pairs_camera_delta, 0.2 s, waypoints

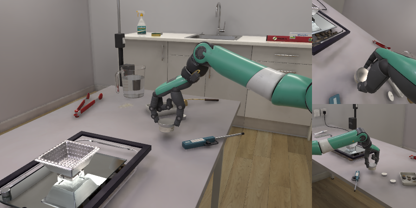R 37 55 963, -1 94 33, -92 -13 37, 36, tips 22 19 153, 22 96 155, 8 55 80. Camera 437, 0 -94 -33

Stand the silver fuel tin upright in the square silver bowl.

position x=-34 y=-52 z=-63 rotation rx=-0.3 ry=-7.5 rz=-3.0 grip=-15 thumb thumb_x=+0 thumb_y=+13 thumb_z=-1 index index_x=+2 index_y=-12 index_z=-2 middle middle_x=+0 middle_y=+0 middle_z=+0
